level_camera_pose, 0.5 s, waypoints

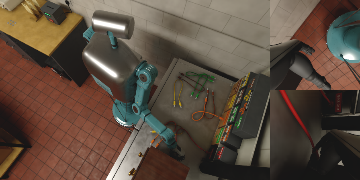R 221 1207 -13, -20 77 -61, 95 0 -31, 3, tips 18 34 106, 18 59 108, 7 43 67. L -281 1624 811, -45 66 -60, -29 -75 -60, 96, tips 15 12 123, 21 -106 124, 4 -106 125. Base. Camera 2282, -4 92 39, 100 5 0
R555802247480577439595500469003t500500500i500500500m500500500 L430906453455566440471425440096t500500500i500500500m500500500 B500500500

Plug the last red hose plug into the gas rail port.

R556794248480577439595500469000t500505498i501494497m500501496 B499500500
